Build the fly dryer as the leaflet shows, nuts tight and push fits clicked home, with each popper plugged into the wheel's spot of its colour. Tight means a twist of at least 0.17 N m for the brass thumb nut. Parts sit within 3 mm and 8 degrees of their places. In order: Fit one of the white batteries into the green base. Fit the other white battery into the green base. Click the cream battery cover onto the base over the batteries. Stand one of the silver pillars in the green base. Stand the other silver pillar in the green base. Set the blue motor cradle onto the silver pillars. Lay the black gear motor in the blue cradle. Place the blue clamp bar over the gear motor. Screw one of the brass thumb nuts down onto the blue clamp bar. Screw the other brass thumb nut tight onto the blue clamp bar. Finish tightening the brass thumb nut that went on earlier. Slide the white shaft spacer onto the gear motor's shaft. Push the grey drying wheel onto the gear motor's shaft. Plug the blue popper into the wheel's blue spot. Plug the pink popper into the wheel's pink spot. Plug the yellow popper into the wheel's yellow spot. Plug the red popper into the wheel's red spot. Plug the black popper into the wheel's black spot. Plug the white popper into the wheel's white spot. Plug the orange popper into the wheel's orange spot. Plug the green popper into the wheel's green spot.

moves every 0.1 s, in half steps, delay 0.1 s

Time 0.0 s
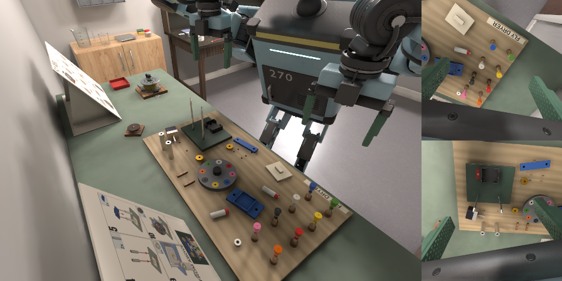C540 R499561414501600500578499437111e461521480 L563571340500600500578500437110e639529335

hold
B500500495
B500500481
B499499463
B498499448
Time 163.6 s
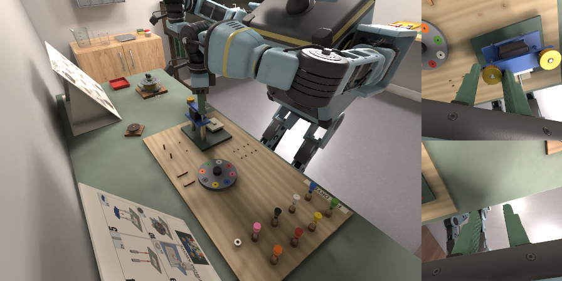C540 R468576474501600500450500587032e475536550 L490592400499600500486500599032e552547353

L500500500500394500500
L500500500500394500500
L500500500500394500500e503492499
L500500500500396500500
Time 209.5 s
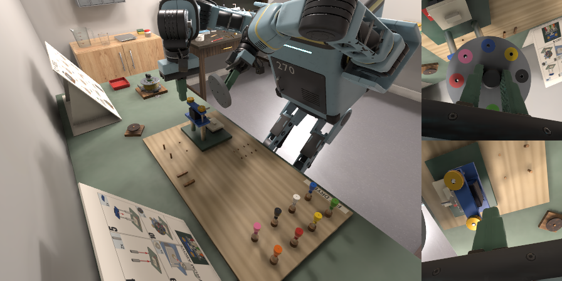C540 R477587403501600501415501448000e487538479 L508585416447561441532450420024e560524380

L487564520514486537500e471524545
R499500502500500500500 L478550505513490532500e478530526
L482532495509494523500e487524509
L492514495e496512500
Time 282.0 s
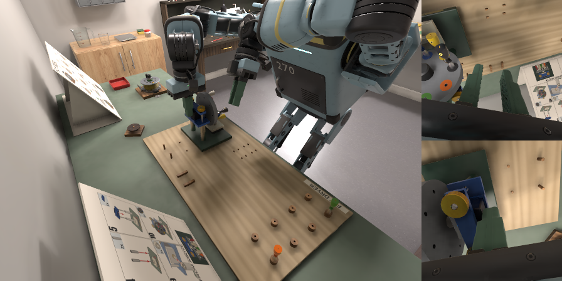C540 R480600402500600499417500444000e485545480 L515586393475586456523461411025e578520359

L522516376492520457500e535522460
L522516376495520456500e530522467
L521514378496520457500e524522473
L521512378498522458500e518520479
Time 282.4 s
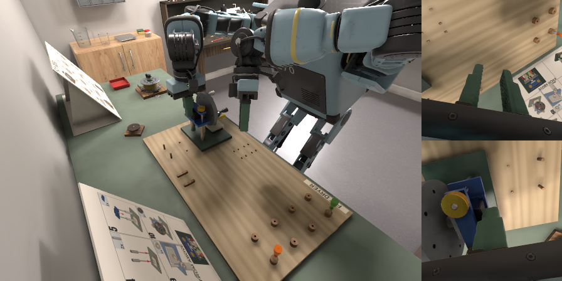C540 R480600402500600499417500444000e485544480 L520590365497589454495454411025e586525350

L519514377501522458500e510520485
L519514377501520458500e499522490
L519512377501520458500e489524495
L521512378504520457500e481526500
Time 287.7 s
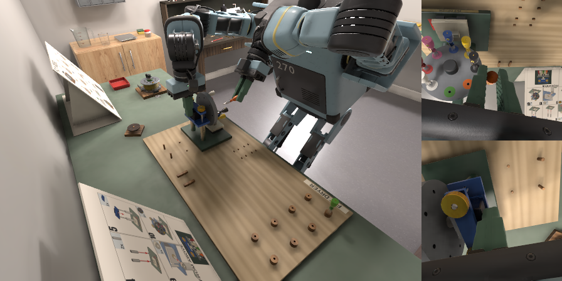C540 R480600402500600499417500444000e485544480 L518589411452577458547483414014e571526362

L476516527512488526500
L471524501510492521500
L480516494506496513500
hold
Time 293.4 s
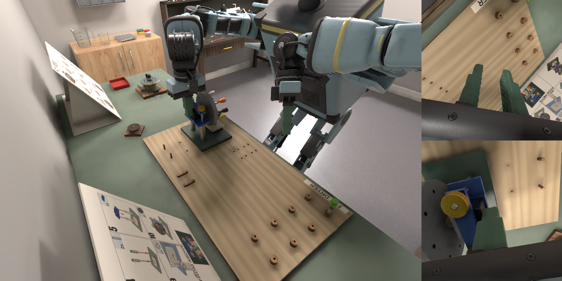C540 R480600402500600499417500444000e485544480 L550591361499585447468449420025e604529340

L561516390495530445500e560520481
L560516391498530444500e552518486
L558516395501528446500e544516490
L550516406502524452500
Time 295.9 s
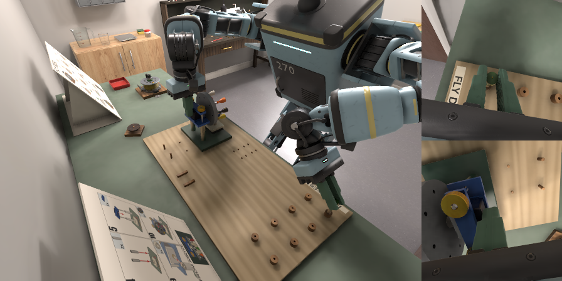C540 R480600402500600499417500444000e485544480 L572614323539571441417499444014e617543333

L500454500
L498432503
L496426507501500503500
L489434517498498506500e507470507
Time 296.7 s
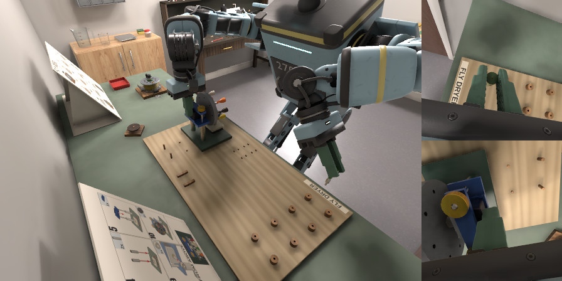C540 R480600402500600499417500444000e485544480 L567592331534573441420490441014e619533335

L460468570498486529500
L451472585497478541500e460472517
L440476602497470557500e455468521
L434482610501464569500e455476521
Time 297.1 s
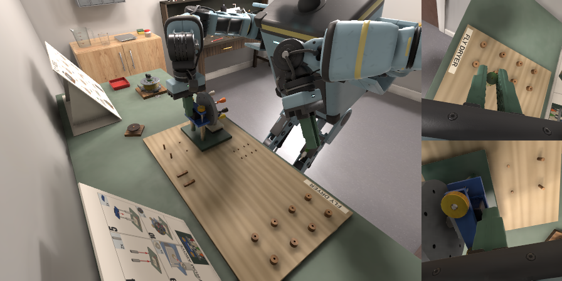C540 R480600402500600499417500444000e485544480 L557585348521579443435468432014e612528338

L432490613506460575500e454480523
L433496612511458576500e451482525
L433498612516456579500e447486528
L432500611521456578500e442490532
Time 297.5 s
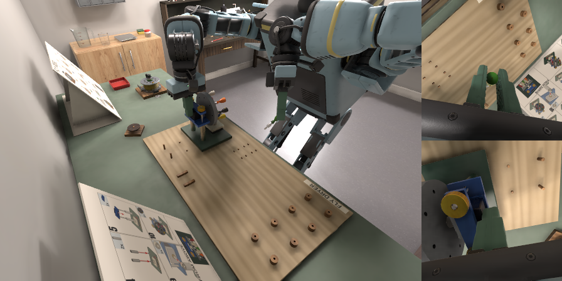C540 R480600402500600499417500444000e485545480 L542583373490585448484447417014e601523344

L432500611525458576500e432494540
L431500615527462569500e422496548
L433502616528468563500e417498559
L436504608526474552500
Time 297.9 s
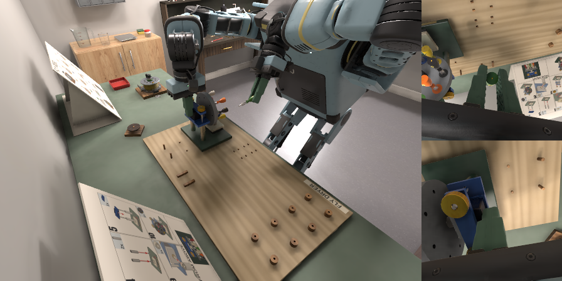C540 R480600402500600499417500444000e485544480 L528583398459580456536469412014e585521353

L445504593521482537500
L451508580514488526500
L452514567511490519500e446512558
L453520548509494515500
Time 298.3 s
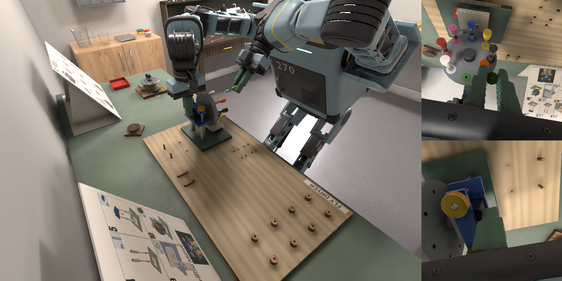C540 R480600402500600499417500444000e485544480 L516585418445573460552493415014e569523367

L454526523505498510500
L466524505504498505500
L484512499
hold
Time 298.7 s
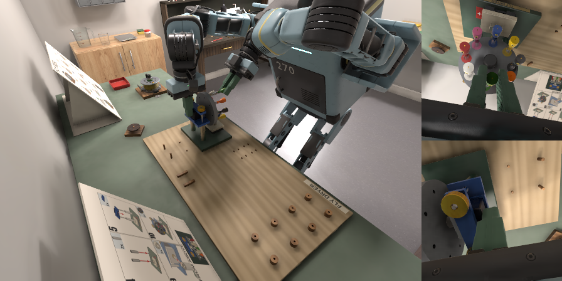C540 R480600402501600499417500444000e485545480 L508590423441571461555500417014e562527373

hold
hold
hold
L495500497
L490502494499500502500
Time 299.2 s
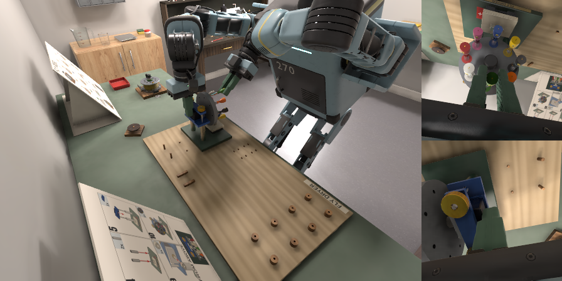C540 R480600402500600499417500444000e485545480 L507590423441571461555500417014e562527373

L490502494
L493500496
L495500497
L495500497
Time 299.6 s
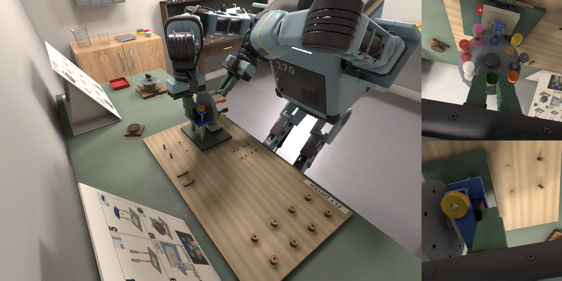C540 R480600402500600499417500444000e485545480 L505590422441570461555500417014e562528373

L493500496
L492498495
hold
hold
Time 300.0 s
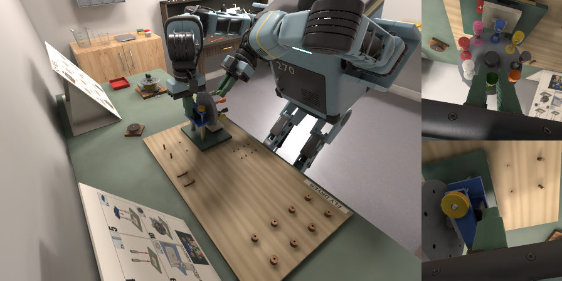C540 R480600402500600499417500444000e485545480 L504590421441570461555500417014e562528372

hold
L495500497
L490500494
R502500501 L488500492
R503500502 L490500494
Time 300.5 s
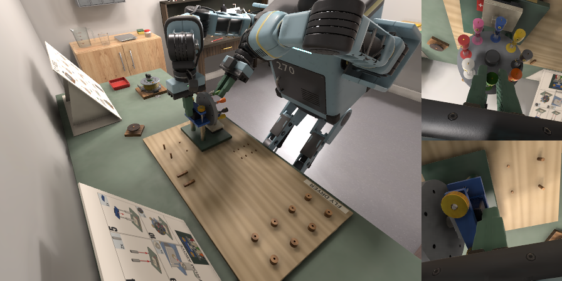C540 R480600402500600499417500444000e485545480 L503590420441570461555500417014e562529372

R505500503 L492500495
R507500504 L488500492
Le502494501
L488500492499500502500
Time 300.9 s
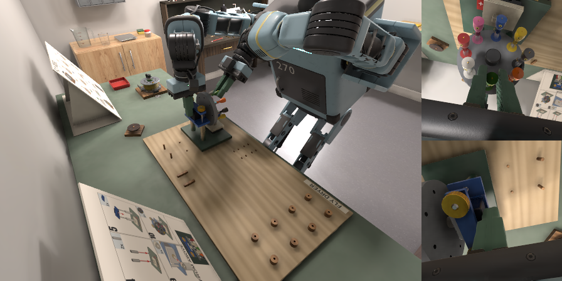C540 R480600402500600499417499444000e485544480 L502590419441571461555500416014e562529371

hold
hold
R504500500 L493500496
R501500498 L497500498
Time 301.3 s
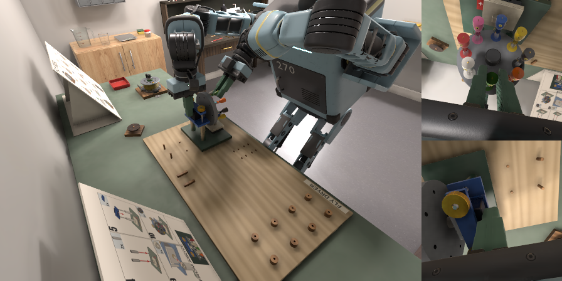C540 R480600402499600499417499444000e485544480 L502590419441571461555500416014e562528372

L502500501
L505498503
hold
hold
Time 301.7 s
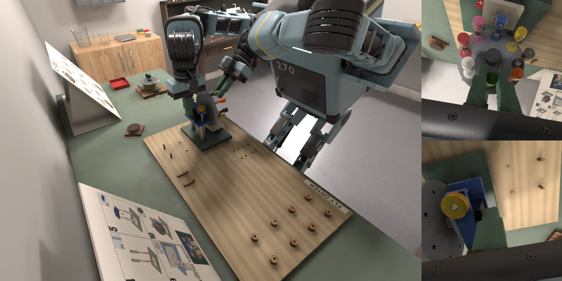C540 R480600402501600499417500444000e485544480 L502590419441570461555500417014e562528372

hold
L505500503500500500510
hold
hold
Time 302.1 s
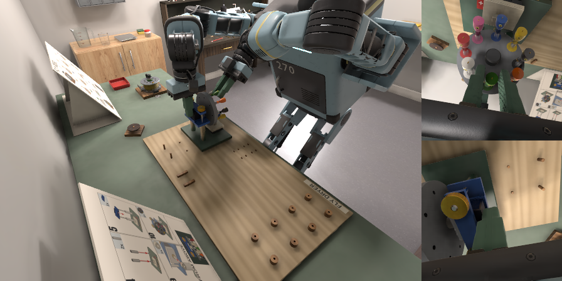C540 R480600402500600499417500444000e485544480 L502590420440570461555500417024e562528372

hold
R497492498 L508492505
R492482495 L519480515
R490470494 L526474519
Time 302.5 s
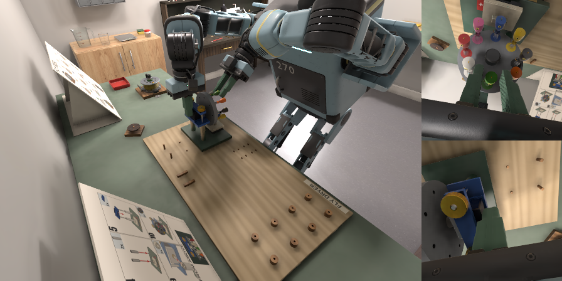C540 R480599402500600499417500444000e485544479 L504589421441570461555500417024e562528372

R492460495 L529476518
R493456496 L520484513
R495460497
R497474498
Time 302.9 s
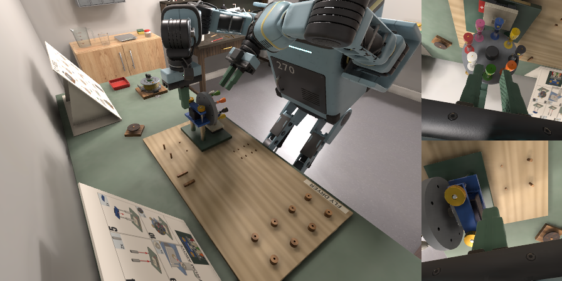C540 R478591400501600499417500444000e487541478 L509584424440570461555500416024e563525374

R498488499
L500500500
hold
hold
R498478506500500500540 L513496480500500500516
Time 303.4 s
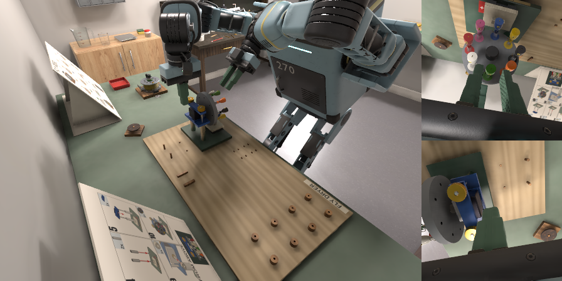C540 R478588400500600499417500444000e488539477 L509584424441570461555500417024e563524374

R496458514 L530492457e535488460
R490456527 L544486435e554486442
R484466544 L553484425e568494427
R479474558 L555486421e578496426
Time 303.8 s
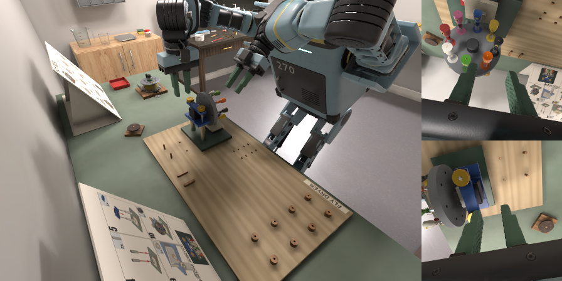C540 R476580405500600499417500444034e487536480 L516582413440570461555500416040e570523366

R477480566 L550488425e580498435
R472480577 L539488442
R471480583e479488577 L528492461
R474482571e487488565 L515496481
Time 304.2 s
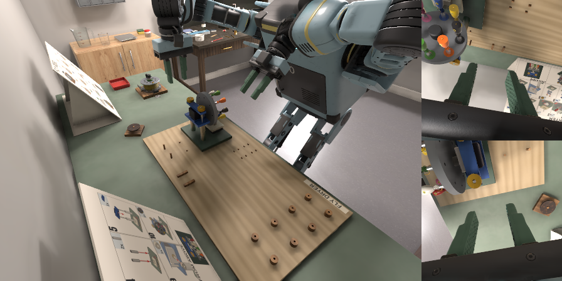C540 R470576420500600499417500444041e482533494 L526579399440570461555500416040e587522351

R482488550
R491494525
L498502499
hold
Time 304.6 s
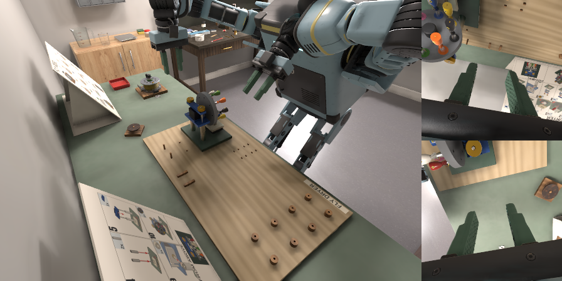C540 R467573430500600499417500444041e480532505 L527579397440570461555500416040e590523349

hold
hold
hold
hold
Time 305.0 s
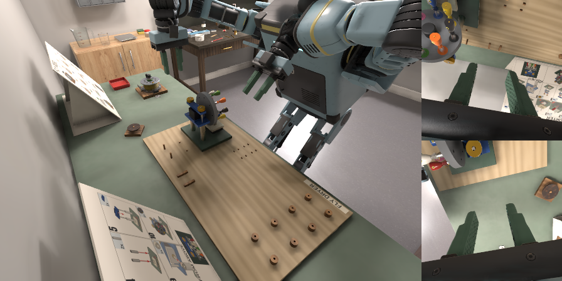C540 R467573429500600499417500444041e480532505 L527579397441570461555500417040e590523349

hold
hold
hold
hold
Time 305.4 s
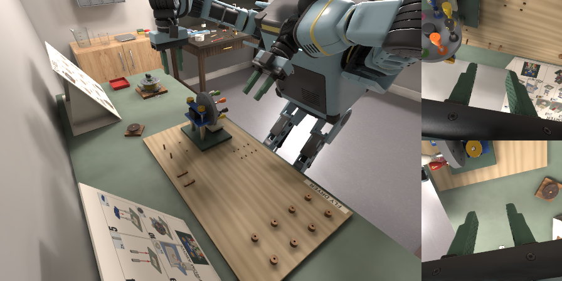C540 R467573429500600499417500444041e480532505 L527579397441570461555500417040e590523349

done
